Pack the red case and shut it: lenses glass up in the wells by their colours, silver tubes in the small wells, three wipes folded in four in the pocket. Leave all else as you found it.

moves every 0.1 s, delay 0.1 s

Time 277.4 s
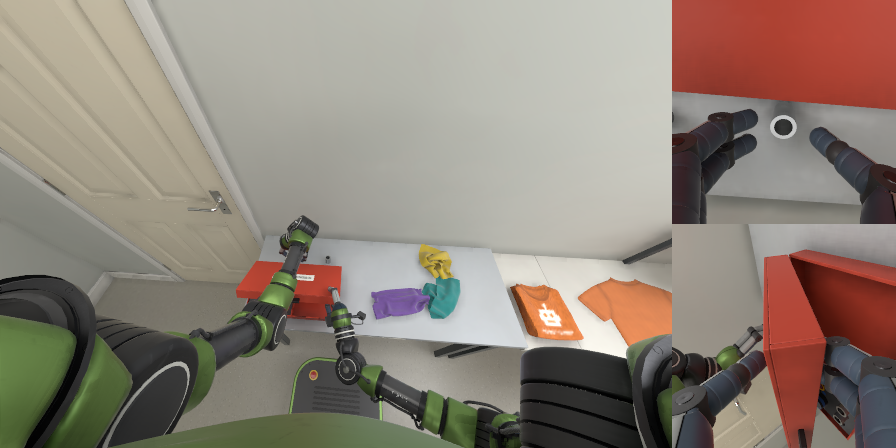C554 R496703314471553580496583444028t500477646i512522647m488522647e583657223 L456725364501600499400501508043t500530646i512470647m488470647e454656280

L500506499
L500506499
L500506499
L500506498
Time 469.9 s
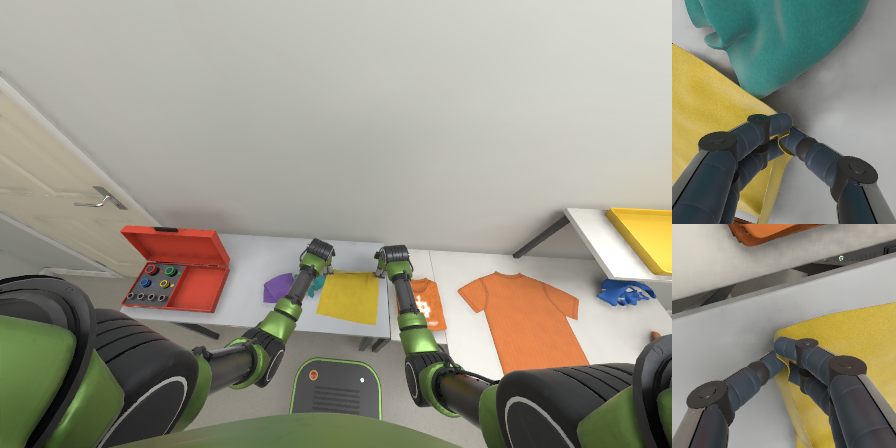C554 R542721348485598487478484404000t500493645i512500646m488502647e551651252 L490721352513598484494517598000t500505645i512498646m488497647e449651265

L499500500
hold
hold
R500497497 L499497499501500501500
R499495495501500500500 L499495499501501501500
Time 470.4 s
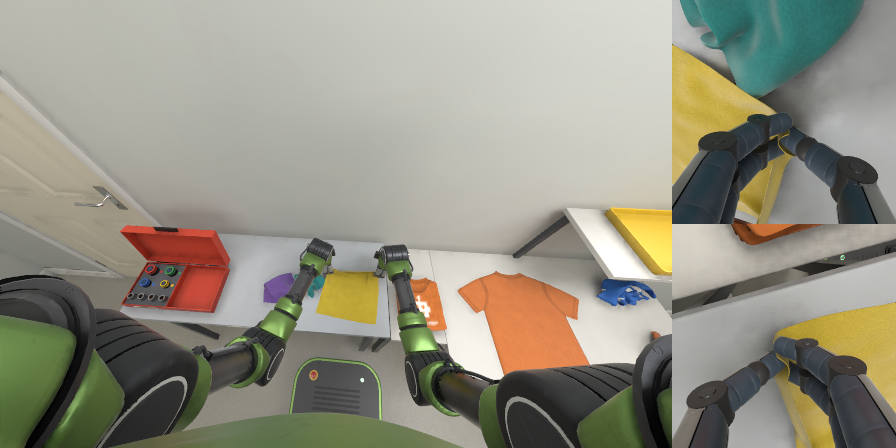C554 R542721348485598487478484404000t500493645i512500646m488502647e551651252 L490721352513598485494516599000t500505645i512498646m488497647e449651265

R498492493502501500500 L498492498502501500500
R497489491503501500500 L497490497502502500500
R497487489503502500500 L497487497502502500500
R496486488503502500500 L497486497503502500500
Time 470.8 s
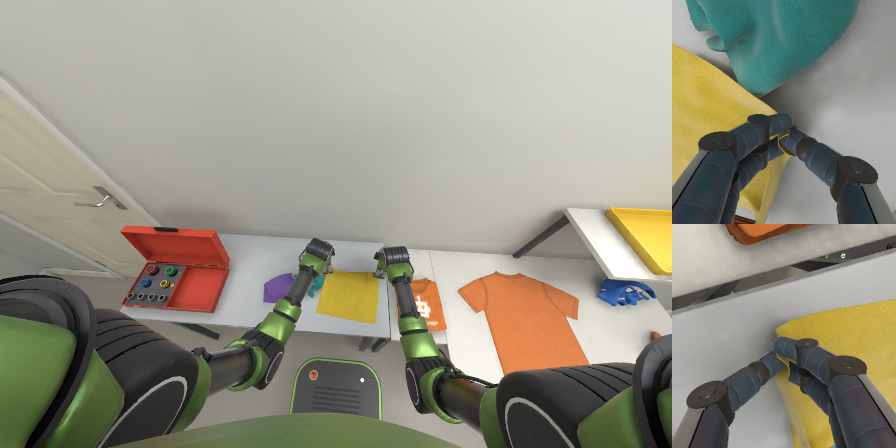C554 R541717345485598490477487404000t500493645i512500646m488502647e551652248 L489718352513598487496514599000t500505645i512498646m488497648e448651263

R496486487503502500500 L497486496503502500500
R496486487504502500500 L497487495503502500500
R496487486504502499500 L497487493504501500500
R496488485505501499500 L497488491505501499500
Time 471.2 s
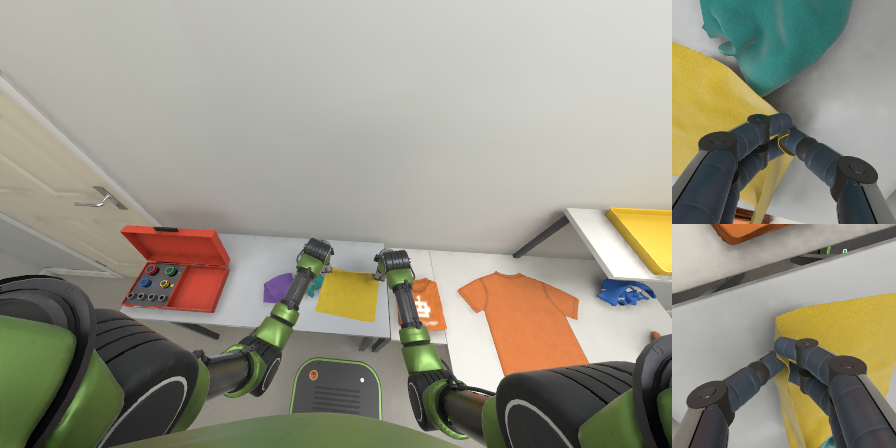C554 R540713341485599495474492404000t500493645i512501646m488502647e551652241 L488713351513599490498510599000t500505645i512498646m488497648e447652259

R496489484506500499500 L496489487506501499500
R497490482507500499500 L496490485506500499500
R497491482507500499500 L496491483507500499500
R497491482507500499500 L496491482507500499500
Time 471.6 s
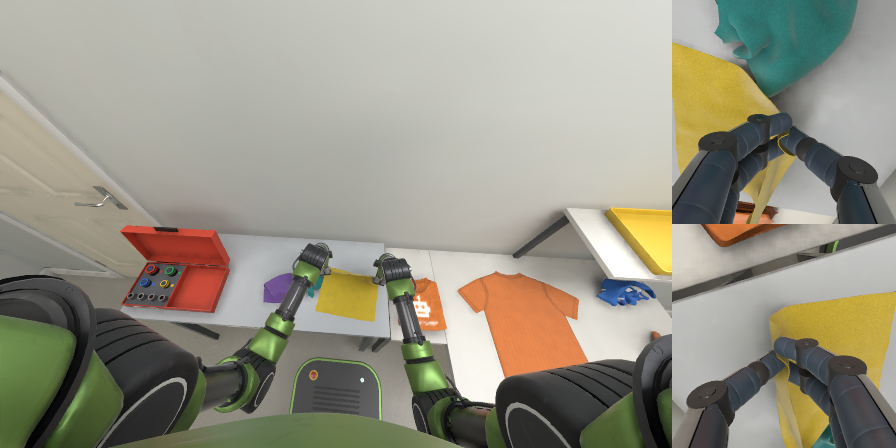C554 R538709336487599503474500403000t500493645i512501646m488502647e552652231 L487709346514599498499502600000t500505645i512498646m488497648e443652251

R497492482507500499500 L496492482507500499500
R497493481508500499500 L497493482507500498500
R497495481508500498500 L496495481508500498500
R497497481508500498500 L496497481509500498500
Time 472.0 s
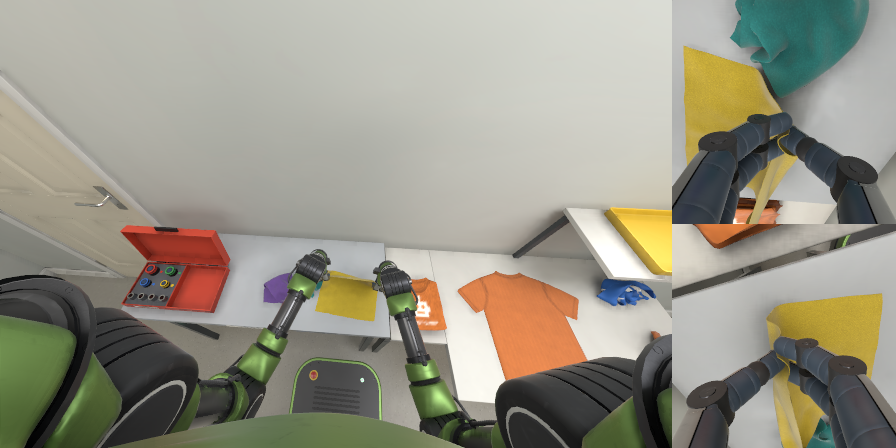C554 R537707331488599511474508404000t500493645i512501646m488502647e554652224 L486707341516599506499495600000t500505645i512498646m488497648e440652244

R496500481509500498500 L496500480509500499500
R497503481510500499500 L497503481510500499500
R497507481510500499500 L497506481510500498500
R497508481510500499500 L497508482510501498500
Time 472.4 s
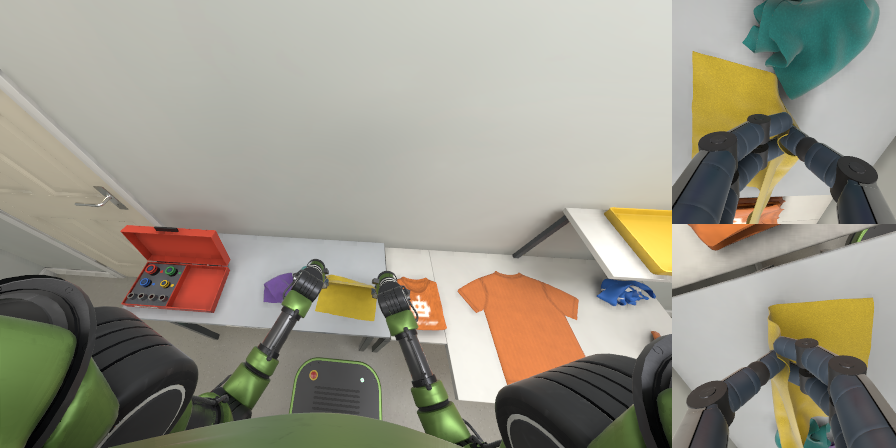C554 R538710325490597522475519405000t500494645i512501646m488502647e560652214 L487710336517597517498483599000t500504645i512498647m488497648e436654235

R497509482509500498500 L496509482509500498500
R497510482509500498500 L496510483509500498500
R497511483509500498500 L496511483509500498500
R497511483510500498500 L497511484510500499500
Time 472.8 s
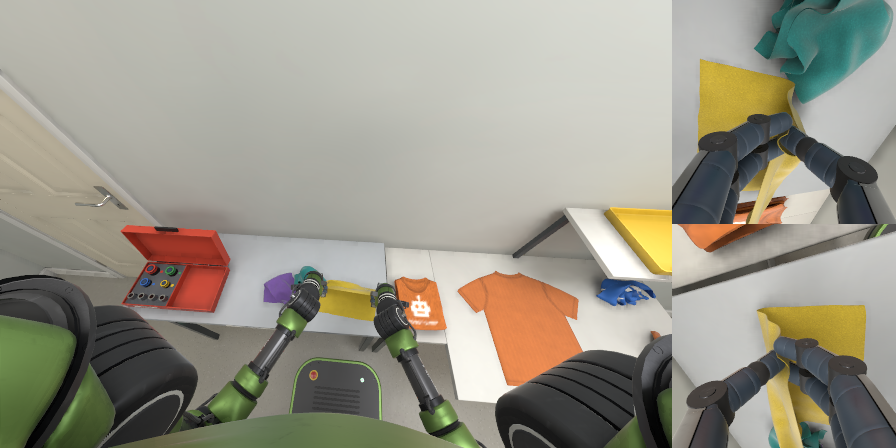C554 R537714319493594535475532409000t500494645i512501646m488502647e567648205 L485714329520593529497471596000t500504645i512498647m488497648e428651225

R498511484510500498500 L497512484510500499500
R498512484510500498500 L497512485511500498500
R498513485510500499500 L497513485510500498500
R498514486511500498500 L497514485510500498500
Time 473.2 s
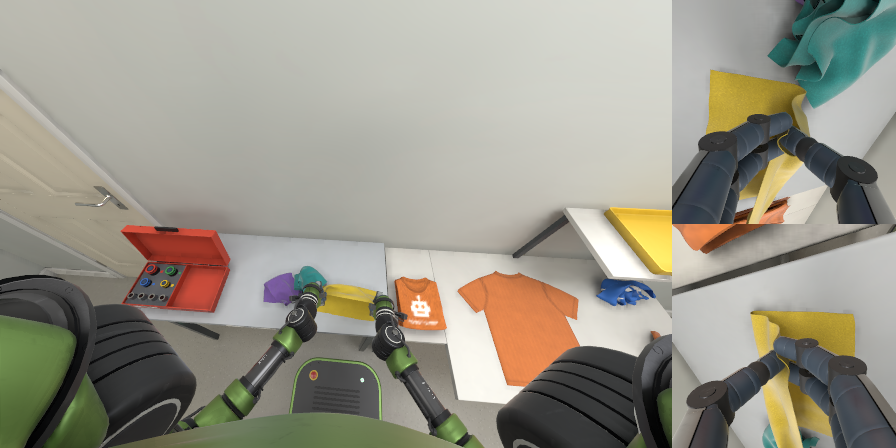C554 R536717314495589544476542413000t500494645i512501646m488502647e572646203 L484717325522589540497460592000t500504645i512498647m488497648e423649222

R498513487511500498500 L497514486511500498500
R498513487511500498500 L497514487511500498500
R498514487510500499500 L498514488510500498500
R498514488509500499500 L498514488509500498500
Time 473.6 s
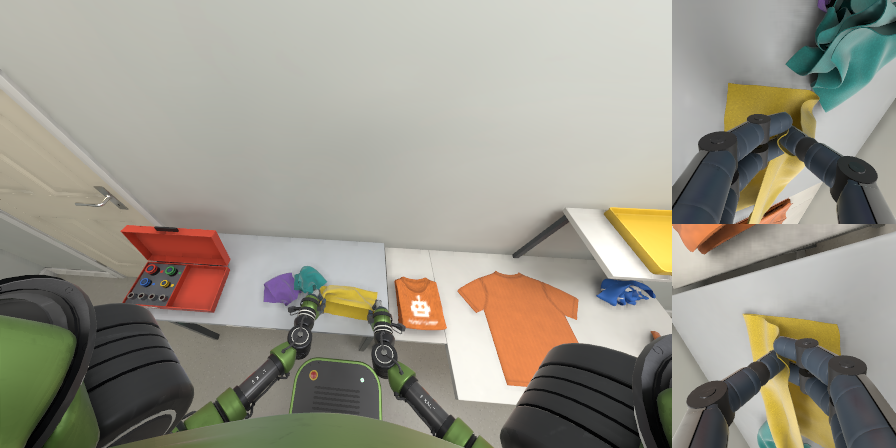C554 R535723309497582557477555420000t500494645i512501646m488502647e582645206 L483723319524582552495448585000t500504645i512498647m488497648e416647222

R498513490507500499500 L498513489508500499500
R498511491506500499500 L498511491506500499500
R499509493505500499500 L499508494505500499500
R499506495 L499506496
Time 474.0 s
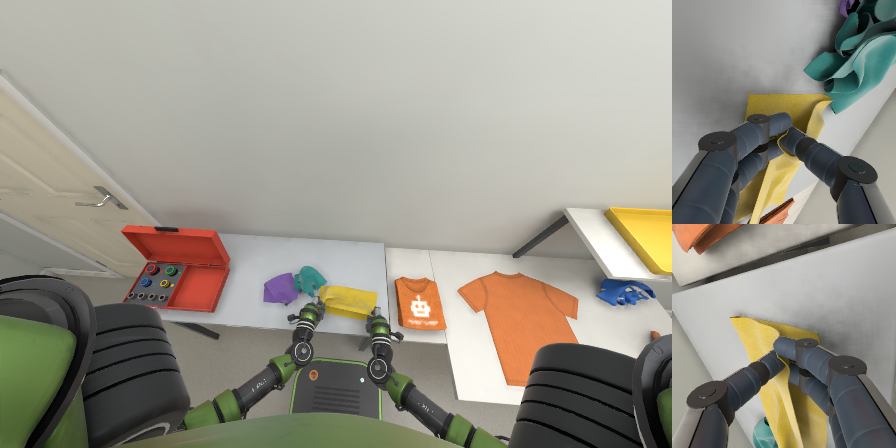C554 R534727306498577564478562425000t500494645i512501646m488502647e586646212 L483727316526577558495441580000t500504645i512498647m488497648e413647225

R500503498502500500500 L499503498502500500500
hold
hold
hold
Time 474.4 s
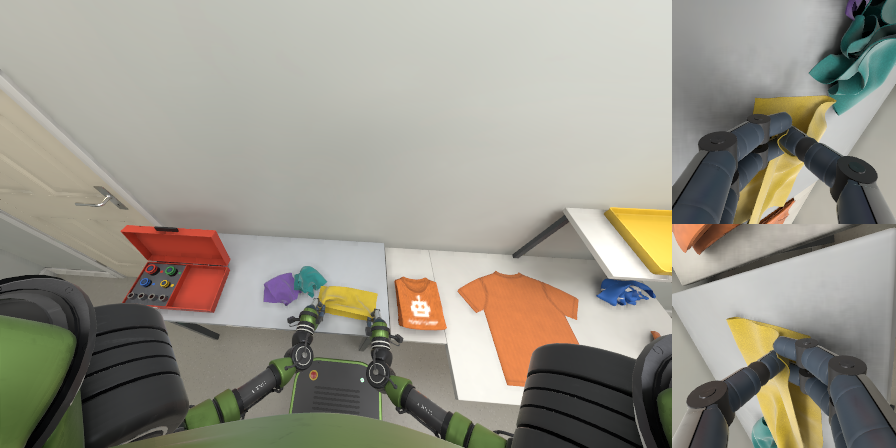C554 R534728306498576565478563426000t500494645i512501646m488502647e586646213 L483728316526576560495439579000t500504645i512498647m488497648e413647225

R499500499t500520489i500484491 L500500498t500480489i500516491m500519490
R499500498t500513493i500491494m500490494 Lt500487493i500509494m500512493
R499500497t500499498i500505498m500504498 L500501497t500502498i500496498m500498497
R499500497t500490501i500515500m500513500 L500500497t500512501i500487500m500488499
Rt500488501i500515500m500514500 Lt500515501i500487500m500487499
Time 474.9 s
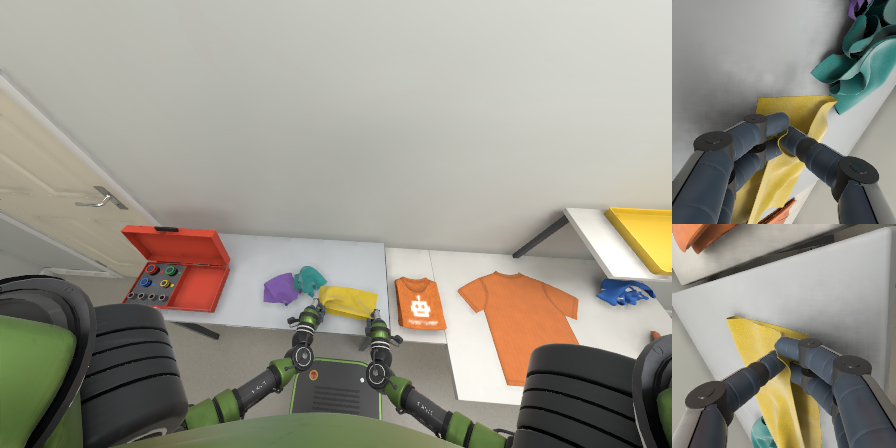C554 R534728305498576565478563426000t500493644i512504646m488505646e586646214 L483728315526576560494439579000t500505644i512494646m488495646e413647226

Rt500489502i500513501m500512501 Lt500513501i500489500m500488500
Rt500495501i500505501m500505501 Lt500505500i500495500m500495500
Rt500499500 Li500499500
hold
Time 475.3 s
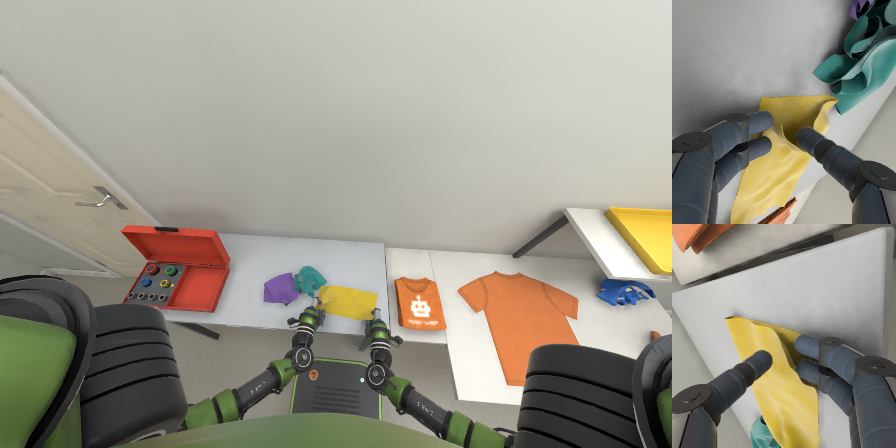C554 R534728305498576565478563426018t500482646i512517647m488517647e587646214 L483728315526576560495439579019t500519645i512483646m488483646e412647226

Lt500493498i500505499m500505499
Lt500488495i500509497m500509497
L500500500t500487494i500510496m500511496
Lt500493498i500506498m500506498
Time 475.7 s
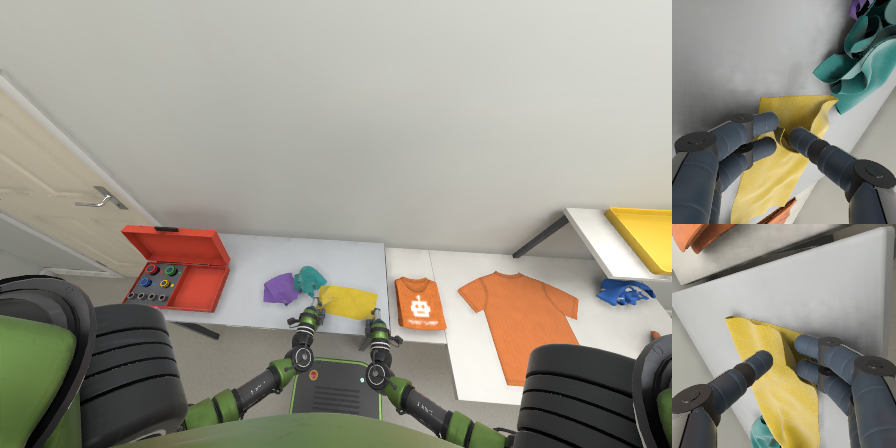C554 R534728305498576565478563426018t500482645i512517647m488517647e587646214 L483728315526576560495439579004t500510642i512489644m488489644e412647226

Lt500501502i500501501m500501501
Lt500504503i500498502m500497502
Lt500504503
Lt500503502i500498501m500498501
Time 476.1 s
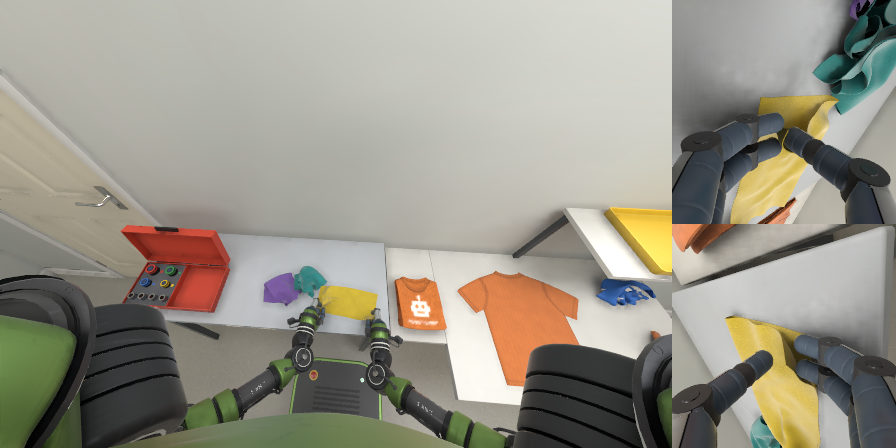C554 R534728305498576565478563426018t500482645i512517647m488517647e587646214 L483728315526576560495439579001t500509643i512491645m488491645e412647226

Lt500503501i500498501
Lt500502501m500499501
Lm500499501
L500500500t500501501i500499501m500499501
R500499499 L500500499
R500499497 L500499497
R499498494 L499498494
